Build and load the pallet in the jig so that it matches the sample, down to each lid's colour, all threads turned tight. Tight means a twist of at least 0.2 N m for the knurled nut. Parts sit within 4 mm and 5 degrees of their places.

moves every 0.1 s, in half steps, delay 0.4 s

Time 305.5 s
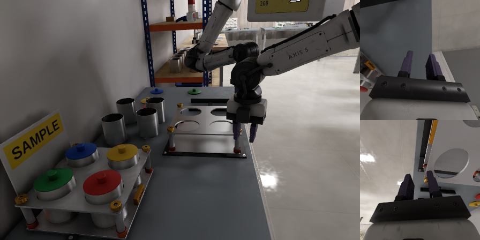C524 R560582474500600500402500482032e520553542 L543581392500600500591500458033e606494361

R357500496500504500536 L530488475500382500500e545506491
R355500496 L530488475502382500500e545506491
R355502496500502500500 L528488475500384500500e543502492
R355500496500504502500 L526488477500390500500
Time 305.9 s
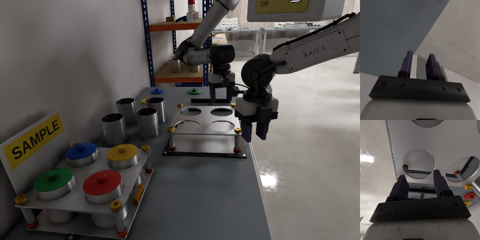C524 R536582473500600500401500484062e509545549 L548578388500600500595500531033e614495359

R357500498 L524490479500402498500
R357502498 L519492484500428500500
R359502498498502500500 L511496491500454500500
R373500497498504500500 L506498497500478500500
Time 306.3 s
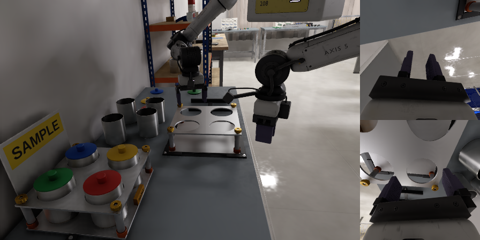C524 R506583473501600500401501486094e499535554 L554576383500600500541500591033e623496357

R393500499
R427500497500502502500 L500500500
R458502498
R482502498
